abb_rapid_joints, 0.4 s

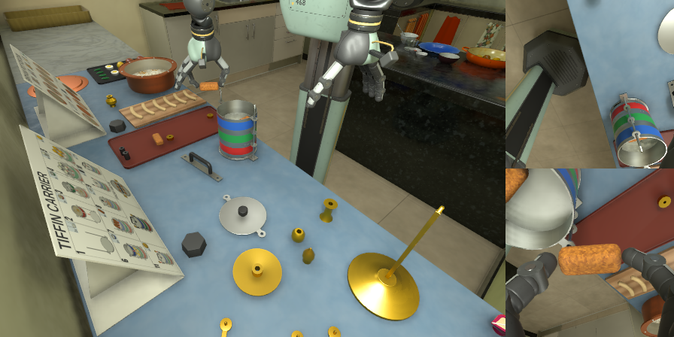R joints 120 23 -124 106 -72 28 -148, 476 -167 1117, -16 -14 -98, 69 -73 0, 58, tips 0 -39 145, 23 94 136, 0 36 146, -23 94 136. L joints 135 45 -127 123 -72 24 -52, 448 244 1182, -1 0 -100, 83 -56 0, 126, tips 0 86 139, 23 -84 140, 0 -84 140, -23 -84 140. Torso joints 867. Base. Camera 1028 399 1456, -61 -43 -67, -59 81 2
T_ROB_R: MoveAbsJ [119.9,22.6,-124.3,105.8,-72.5,27.5,-147.7], vmax, fine, tool0;
T_ROB_R: g_MoveTo 57.5;
T_ROB_R: Set_thumb [0.0,-38.9,145.1];
T_ROB_R: Set_index [23.0,93.7,135.7];
T_ROB_R: Set_middle [0.0,36.4,146.4];
T_ROB_R: Set_ring [-23.0,94.0,135.7];
T_ROB_L: MoveAbsJ [135.5,45.3,-127.1,122.9,-71.5,24.4,-52.5], vmax, fine, tool0;
T_ROB_L: g_MoveTo 126.1;
T_ROB_L: Set_thumb [0.0,85.5,138.7];
T_ROB_L: Set_index [23.0,-83.9,140.4];
T_ROB_L: Set_middle [0.0,-83.7,140.3];
T_ROB_L: Set_ring [-23.0,-84.4,140.2];
Set_torso [866.6];
Set_base [0.0,0.0,0.0];

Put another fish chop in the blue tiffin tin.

T_ROB_R: MoveAbsJ [121.5,17.1,-121.3,109.8,-71.7,27.1,-155.2], vmax, fine, tool0;
T_ROB_R: g_MoveTo 42.9;
T_ROB_R: Set_thumb [0.0,-37.1,144.9];
T_ROB_R: Set_index [23.0,94.1,135.3];
T_ROB_R: Set_middle [0.0,33.0,146.3];
T_ROB_L: Set_thumb [0.0,85.7,138.1];
T_ROB_L: Set_index [23.0,-84.7,140.3];
T_ROB_L: Set_middle [0.0,-83.8,140.3];
T_ROB_L: Set_ring [-23.0,-84.5,140.1];
Set_base [0.1,0.0,0.0];
